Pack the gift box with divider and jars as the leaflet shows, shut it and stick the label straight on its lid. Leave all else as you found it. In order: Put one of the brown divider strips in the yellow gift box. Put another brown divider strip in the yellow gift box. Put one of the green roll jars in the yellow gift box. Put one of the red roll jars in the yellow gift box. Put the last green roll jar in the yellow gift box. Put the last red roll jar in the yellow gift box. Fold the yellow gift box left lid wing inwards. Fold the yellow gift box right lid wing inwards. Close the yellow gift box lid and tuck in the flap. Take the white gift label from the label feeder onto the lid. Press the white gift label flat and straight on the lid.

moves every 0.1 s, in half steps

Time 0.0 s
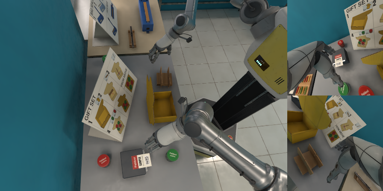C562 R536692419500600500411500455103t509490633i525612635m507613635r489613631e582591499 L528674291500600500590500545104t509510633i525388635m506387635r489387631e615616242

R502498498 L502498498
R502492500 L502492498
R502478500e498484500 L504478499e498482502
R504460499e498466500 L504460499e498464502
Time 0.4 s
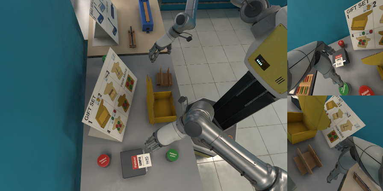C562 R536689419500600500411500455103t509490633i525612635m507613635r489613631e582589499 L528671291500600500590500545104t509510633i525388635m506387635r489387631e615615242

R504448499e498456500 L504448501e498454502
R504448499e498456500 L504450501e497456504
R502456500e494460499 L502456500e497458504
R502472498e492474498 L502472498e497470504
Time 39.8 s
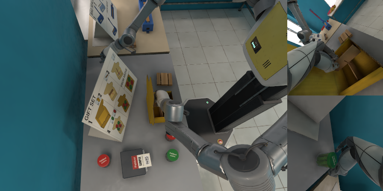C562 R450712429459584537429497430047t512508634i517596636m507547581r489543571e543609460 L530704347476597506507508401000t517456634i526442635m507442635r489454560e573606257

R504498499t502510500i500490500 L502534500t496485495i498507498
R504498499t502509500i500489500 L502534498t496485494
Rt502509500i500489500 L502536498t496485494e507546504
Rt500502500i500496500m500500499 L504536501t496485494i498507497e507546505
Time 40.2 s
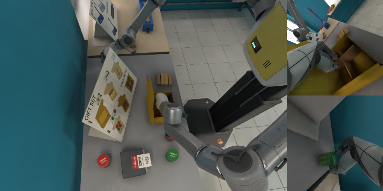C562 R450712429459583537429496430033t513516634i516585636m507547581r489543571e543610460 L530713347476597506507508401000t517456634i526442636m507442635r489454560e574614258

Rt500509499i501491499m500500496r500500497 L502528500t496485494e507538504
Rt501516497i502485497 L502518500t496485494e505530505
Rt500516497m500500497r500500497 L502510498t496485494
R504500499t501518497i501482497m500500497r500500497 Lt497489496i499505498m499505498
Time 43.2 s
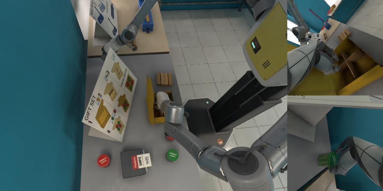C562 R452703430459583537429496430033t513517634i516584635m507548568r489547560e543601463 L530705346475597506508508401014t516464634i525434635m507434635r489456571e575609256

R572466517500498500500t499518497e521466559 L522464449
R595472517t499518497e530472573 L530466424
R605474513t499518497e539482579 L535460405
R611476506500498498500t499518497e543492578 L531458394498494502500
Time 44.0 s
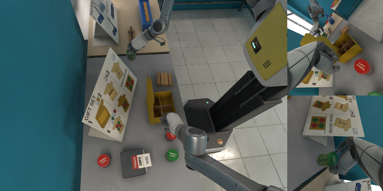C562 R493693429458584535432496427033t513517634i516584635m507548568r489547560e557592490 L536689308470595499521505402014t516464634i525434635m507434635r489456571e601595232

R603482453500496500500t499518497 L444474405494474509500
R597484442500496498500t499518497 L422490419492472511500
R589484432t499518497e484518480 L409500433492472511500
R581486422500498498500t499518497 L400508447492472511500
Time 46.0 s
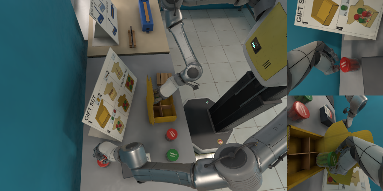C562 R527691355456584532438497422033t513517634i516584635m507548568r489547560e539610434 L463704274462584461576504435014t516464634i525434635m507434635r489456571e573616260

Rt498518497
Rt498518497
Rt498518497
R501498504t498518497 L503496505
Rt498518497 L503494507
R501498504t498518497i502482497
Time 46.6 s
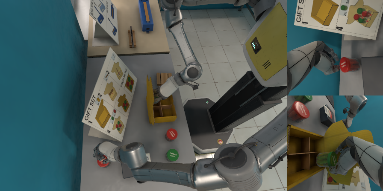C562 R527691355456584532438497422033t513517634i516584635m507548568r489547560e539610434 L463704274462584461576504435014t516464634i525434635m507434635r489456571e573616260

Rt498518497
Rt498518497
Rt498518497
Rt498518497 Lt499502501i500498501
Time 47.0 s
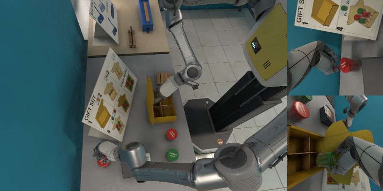C562 R527691355456584532438497422033t513517634i517584635m507548568r489547560e539610434 L463704274462584461576504435014t516464634i525434635m507434635r489456571e573616260

Rt498518497 Lt498511502i499486503m499506496
Rt498518497 Lt496527502i497470502m499519474
Rt498518497 Lt494534500i493463499m500519457
Rt498518497 Lt495532497i494470496m501508457
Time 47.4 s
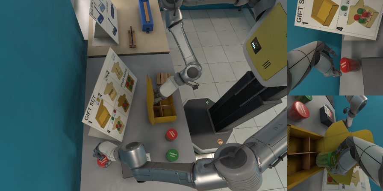C562 R527691355456584532438497422033t513517634i517584635m507548568r489547560e539610434 L463704274462584461576504435045t512490637i522404638m506454607r489456571e573616260

Rt498518497 Lt497521496i494484496m501500477
Rt498518497 Lm500500492
Rt498518497 Lm500500496
Rt498518497 Lt500501500
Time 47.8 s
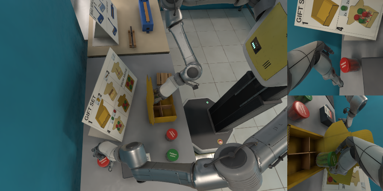C562 R527691355456584532438497422033t513517634i517584635m507548568r489547560e539610434 L463704274462584461576504435073t509510633i516389635m506454583r489456571e573616260

R502508502500500502500t498518497 L502506502t501494501i500504501
R501530504t498518497 L504524503t502490501i500507501
R501552504t498518497e507538497 L504536503t502488500i500509500
R502564502t498518497e509544494 L504536503498500500500t502490500i500506499
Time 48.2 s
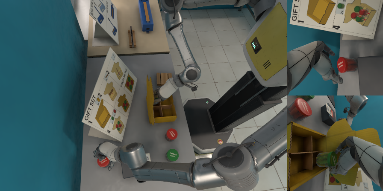C562 R527697355455584532438496422033t513517634i517584635m507548568r489547560e539614434 L463708274462584461576504435058t510500634i516398637m506453581r489456571e573621262

R502564502t498518497e512548492 L504526503t502490500i500504498
R504558501t498518497e511544494 L504512503t502490500i500505499
R506544501t498518497e509532496 Lt502489500i500507500
R504530503t498518497e507522497 Lt502489500i500509500
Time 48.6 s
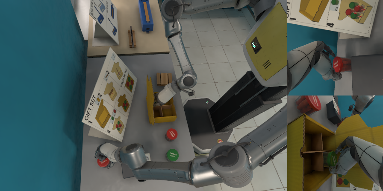C562 R527709355455583532438497422033t513517634i517584635m507548568r489547560e542623432 L463713274462584461576503435042t512487634i516406635m506453581r489456571e574626263

R504518503t498518497e504514499 Lt502490500i500510500
R502508502t498518497e502508500 Lt499505500i500511500
Rt499509499i501491499 L501496504t499501500i500503500m500500499
Rt500501500i501500500 Lt500492499i501506499m500500497r500500498
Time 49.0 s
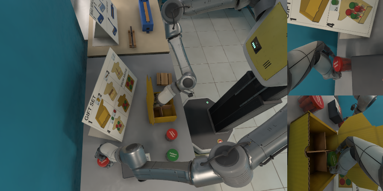C562 R527712355455583532438496422033t513517634i517584635m507548568r489547560e542625432 L463713274462584461576504435036t513486634i516415636m506453580r489456571e574626263

Rt500499500i500501500 Lt502480498i501509499m500500496r500500497
Lt501481497i501513498r500500497
Rt500499500i500501500 Lt501482497i501517498m500500497r500500497
Lt501483497m500500497r500500497
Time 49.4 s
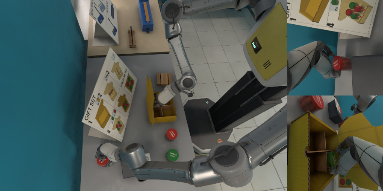C562 R527712355455584532438496422036t513515634i517586635m507548568r489547560e542625432 L463713274462584461576504435032t513481634i516414635m506453576r489456568e574626264

Rt500498500i500503500 Lt501483497m500500497r500500497
Ri500502500 Lt501483497m500500497r500499497
Rm500500501 Lt501483497m500500497r500499497
Rm500499503r500499503 L504498503t501483497m500500497r500499497
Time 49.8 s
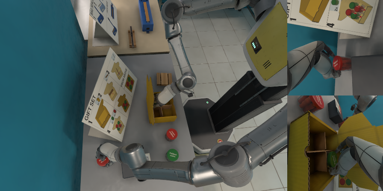C562 R527712355455584532438496422039t512513634i517588635m507548568r489547560e542625432 L463713274462584461576504435032t513481634i516414635m507453572r489455564e574626264

Lt501483497m501500497r500499497
Rr500499502 Lt501483497m500499497
Lt501483497m500499498r500499499
Lt501484497m500499499r500499499
Lt501484497m500499499
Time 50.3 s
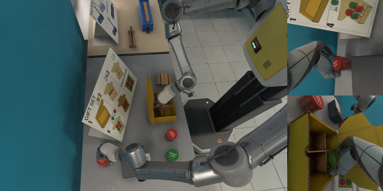C562 R527712355455584532438496422039t512513634i517588635m507547571r489546563e542625432 L463713274462584460576504435032t513481634i516414635m507452568r489454560e574626264

L502500502t501484497
Lt501483497
Lt501483497
Ri499500500m500500504r500499503 Lt500483497
Rm500500506r500499505 Lt500483497
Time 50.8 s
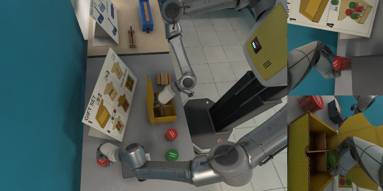C562 R527712355455584532438496422039t512513634i517588635m507547571r489546563e542625432 L463713274462584460576504435033t513481634i516414635m507451567r489453560e574626264

Rm500500506r500499505 Lt500483497
R502486502i500501500r500499503 L504486503t500483497
R502464502e493476507 L504464503t500483497
R504446503498500500500e488460508 L504436501t500483497
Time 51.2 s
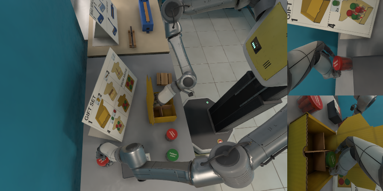C562 R527709355455584532438496422039t512513634i517588635m507547578r489544569e542623433 L463710274462584460576503435033t513481634i516414635m507451567r489453560e573623262

R505440505496500499500e489458512 L508418502t500483497
R512444513491504496500t500502500i499496500m500500503r500500503e493466527 L524406495t500483497
R520452522480510488500t501505500i500493500 L543402488t500483497
R522460531471514482500t501508500i500490500m500500502r500500502 L567408481t500483497
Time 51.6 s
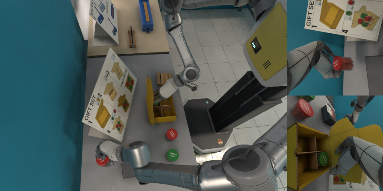C562 R529698357459587526436493424035t513515634i516585635m507547580r489544571e540616439 L467693273462583460576504435033t513481634i516414635m507451567r489453560e574601256

R522464535467514481500t501509500i500489500 L586422477500498498500t500483497
R519466536467514481500t501508500i500489500 L601442475t500483497
R514468533467514481500t501507500i500493500 L609460477500498498500t500483497e553428458
R510470533467514481500t501508500i500495500 L614478482t500483497e557446458
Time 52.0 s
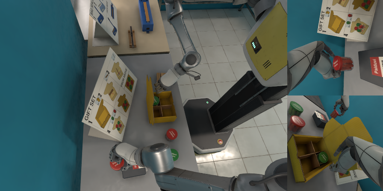C562 R533691363474596508427486433018t514525634i516572635m507547580r489544572e543617457 L486681268462583460576504436033t513481634i516414635m507451567r489453560e584582245

R507470534467514481500t500499500i500498500 L617492489t500483497e562470455
R503470533467514481500t500504499i501492498m500500498r500500498 L618506501500498498500t500483497e567496450
R502472533467514481500t500501500i500498500m499500500r500500499 L615516515t500483497e562518455
R500472533467514481500t500503500m500500501r500500501 L610524532t500483497e555534460
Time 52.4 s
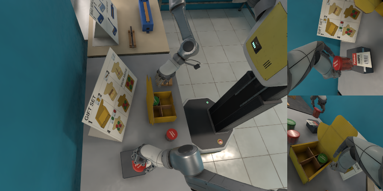C562 R534686368487598488419482445011t515529633i517567635m507547579r489544570e550617473 L510682267463584460577504436033t513481634i516414635m507451567r489453560e599578235

R495472534467514481500t500503501m500500501r500500501 L600530551t500483497e541548469
R491472533467514481500t500501500 L588528569500498500500t500483497e522552480
R490474531467514481500t500506499i500493498m500500499r500500499 L575526584t500483497e495548497
R486474530467514481500t500502500i499500500m500501500r500499500 L562518598t500483497e473548511
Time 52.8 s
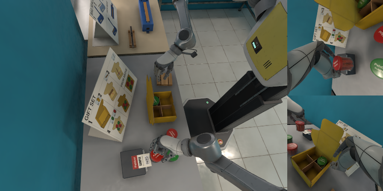C562 R533680373498594466411482457009t516532634i517567635m507547580r489544571e558617488 L528688280463584460578504437033t513481634i516414635m507451567r489453560e604588231

R480476529467514481500m500500501r500499500 L550512606t500483497e457548522
R476476526467514481500m500500501r500500501 L541504610500498500500t500483497
R473478523467514481500i500501500r500501500 L532496615t500483497
R471482521467514481500 L521492617t499483497e416536563
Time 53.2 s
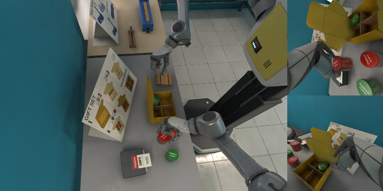C562 R529675377506584446406487470009t516533634i516568635m507547581r489543572e567618498 L536689302463584459578504438033t513481634i516414635m507451567r489453560e594597237

R466484518465514481500 L513488617t499483497e412528572
R461490511465514481500 L503486617t499483497e412528584
R456500503467514481500 L491490616t499483497e414526593
R456506495471514484500 L477498605500498500500t499483497
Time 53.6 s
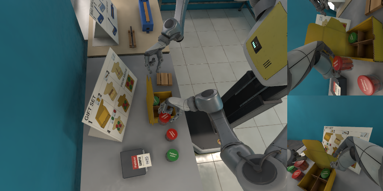C562 R521672379510568427402495481009t516533634i517568635m507547581r489544571e573625501 L537687325464584459578504438033t513481634i516414635m507451567r489453560e576603253

R459514490476512487500 L466510587t499483497
R472512488483508493500 L465514560t499483497
R487506491 L473514533t499483497i502518498
L485510515t499483497e488504520
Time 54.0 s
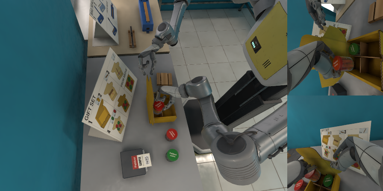C562 R514674377511557419401500487009t516533634i517568635m507547581r489544571e575633499 L530690339465584458579503439033t513481634i516414635m507451567r489453560e568607266

L495504503t499483497
Lt499483497
Lt499483497
Lt499483497
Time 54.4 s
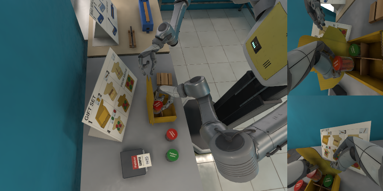C562 R514674377510557419401499487009t516533634i517568635m507547581r489544571e575634499 L529691340464584459579504439033t513481634i517414636m507451567r489453560e567607267

Lt499483497
L502498498t499483497
R503498495 L503500495t499483497
Lt499483497
Lt499483497
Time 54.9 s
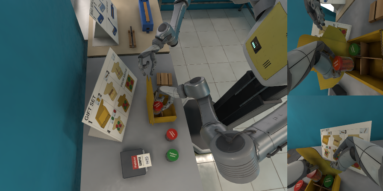C562 R514674376510557419401499487009t516533634i517568635m507547581r489544571e574634498 L529691339464584459579504439033t513481634i517414636m507451567r489453560e567607266

Lt499483497
Lt499483497
Lt499483497
L502512498t499483497
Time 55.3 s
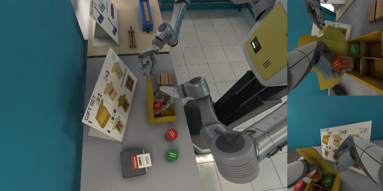C562 R514674376510557419401499487009t516533634i517568635m507547581r489544571e574634498 L529691339464584459579504439033t513481634i517414636m507451567r489453560e567607266

L503532495t499483497
L503552495t499483497
L503564496t499483497e504546511
L502566498t499483497e504546513
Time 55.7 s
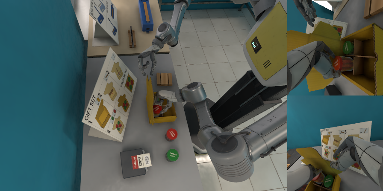C562 R514674376510557419401499487009t516533634i517568635m507547581r489544571e574634498 L529703339464584459579504439033t513481634i517414636m507451567r489453560e568615267

L504558501t499483497e504542513
R504498499 L504544501t500483497e504534509
L504530501t500483497e503522507
L504518499t500483497
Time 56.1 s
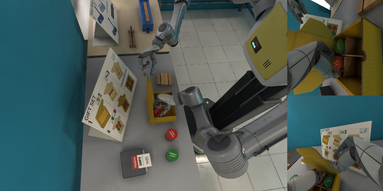C562 R515674376510557419401499487009t516533634i517568635m507547581r489544571e574634498 L529711339464584459579504439033t513481634i517414636m507451567r489453560e569622269

L502506498t500485498i501516498
Lt500493499i501507499
Lt500501500i501500500
Li500499500
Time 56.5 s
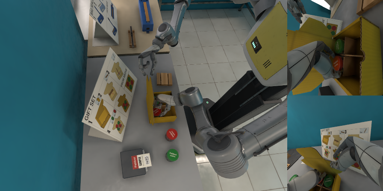C562 R515674376510557419401499487009t516533634i517568635m507547581r489544571e574634498 L529712339464584459579504439035t513483634i517413636m507451567r489453560e569622269

hold
Lt500501500i500499500
Li500498500
Lt500502500i500497500
Li500498500
Lt500502500i500499500m500500501r500501501
hold
Li499500500r500500501
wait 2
L502484498
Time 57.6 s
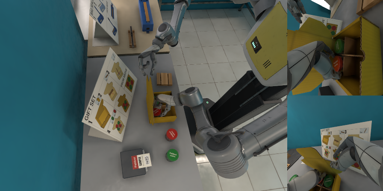C562 R515674376510557419401499487009t516533634i517568635m507547581r489544571e574634498 L529712339464584459579504439039t513486634i516411636m507451568r489454561e569622269

L502462498i501500500
L502448498i501500500m500501502r500501501
L502446500e493460493
L510458490502500498500t500501500m500501505r500502504e499460484
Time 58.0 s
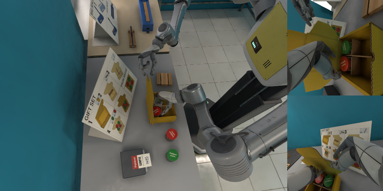C562 R515674376510557419401499487009t516533634i517568635m507547581r489544571e575634498 L529703339464584459579504439039t513486634i517411636m507452570r489455562e568617267

L522474474505500495500i499500500m500500506r500501506e515472466
L535490450510500490500m500500507r500501506e537478438
L543496427515502487500t500502500i500498500m500500506r500501505e560476414
L547500409520502484500t499506500i500495500e580466398
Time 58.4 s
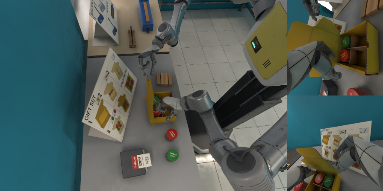C562 R514674376510557419401499487009t516533634i517568635m507547581r489544571e575634498 L536700328470589466579503438041t512488634i516410636m507453579r489457570e575611256

L543502398522502480500t499506500i500494500r500500502e594460397
L534504393525502478500m500500501e603454402
L524504391525504478500e605452415
L520506390525504476500e602456431
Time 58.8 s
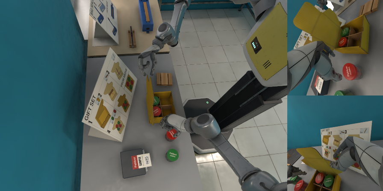C562 R515674376510557419401499487009t516533634i517568635m507547581r489544571e574634498 L543701307483597482578502437048t511493634i516405636m507453580r489456571e595602236

L518506389525502478500e593464445
L518506391522502480500e582472457
L521508398520502482500
L517504418515502485500
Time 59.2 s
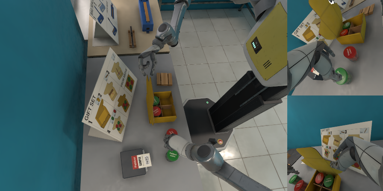C562 R515674376510558419401499487009t516533634i517568635m507547581r489544571e574634498 L547703287496600497577501436048t511493634i516405636m507453580r489456571e613596226

L514504442510500490500
L508502469505500495500
L503500486
hold
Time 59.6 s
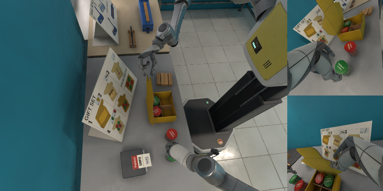C562 R515674376510558419401499487009t516533634i517568635m507547581r489544571e574634498 L548704281499600501577501436048t511493634i516405636m507453580r489456571e619596224

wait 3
L502498502
L501498504
hold
hold
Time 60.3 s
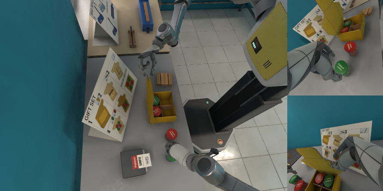C562 R515674376510557419401499487009t516533634i517568635m507547581r489544571e574634498 L548704281499600500577501436048t511493634i516405636m507453580r489456571e618596224

hold
L504516503
L504534503502500500500t500499500i500501500
L504542501t501496500i500504500
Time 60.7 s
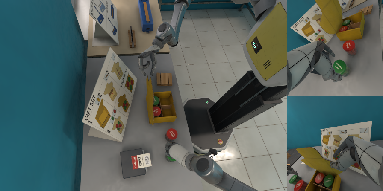C562 R515674376510557419401499487009t516533634i517568635m507547581r489544571e574634498 L548708282499600501577501436048t512493634i516405636m507453580r489456571e618599224

L502536500t501493500i500508500
L502522502t502490500i500510500
Lt502490500i500510500
Lt500501500i500501500
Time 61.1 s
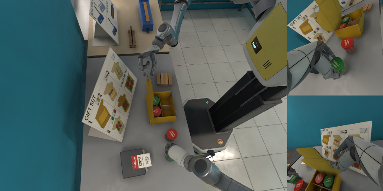C562 R515674376510558419401499487009t516533634i517568635m507547581r489544571e574634498 L548712282499600501577501436035t513484634i516414636m507453580r489456571e619605225

L502498500t500496499i501506499m500500499r500500499
Lt500488499i501513498m500500496r500500497
Lt501483498i502516498
Lt500484498i501514498m500500497r500500497
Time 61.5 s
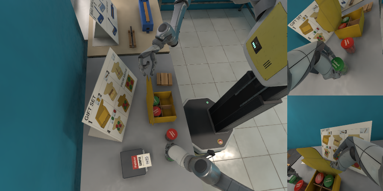C562 R515674376510557419401499487009t516533634i517568635m507547581r489544571e574634498 L548712282499600501577501436034t513484634i517416635m507453576r489456568e619605225

Lt501482497i501517497m500500497r500500497
Lt501482497m500500497r500500497
Lt501482497m500500497r500499497
L502496502t501483497m500500497r500499497
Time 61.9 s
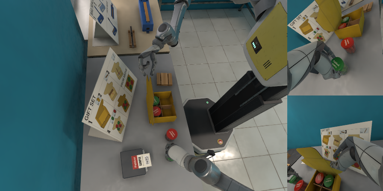C562 R515674376510557419401499487009t516533634i517568635m507547581r489544571e574634498 L548712282499600501577501436033t513483634i516416635m507453573r489456564e619605225

L502478500t501483497m500500497r500499497
L502456502t501483497m500500497r500499497
L499440506t501483497m500500497
L497436516t501482498m500499498r500499499
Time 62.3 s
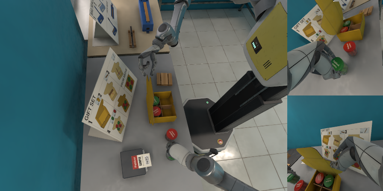C562 R515674376510557419401499487009t516533634i517568635m507547581r489544571e574634498 L548704282499600501577502436033t513483634i516416635m507452569r489455561e619598224

R502498502 L489430533t501482498m500499498r500499499
L481428553t501482497
L475432574t501482497
L473440584498498500500t500482497
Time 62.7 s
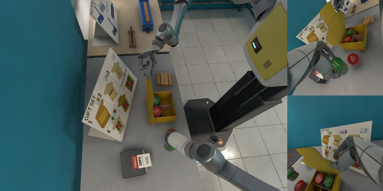C562 R514674376510557419401499487009t516533634i517568635m507547581r489544571e574634498 L544690294499600501577502436034t513483634i516416635m507452567r489454560e612586227

L475450593t500483497
L480462600500498500500t500483497e421474547
L487474604500498500500t500482497
L495484607500496500500t500482497
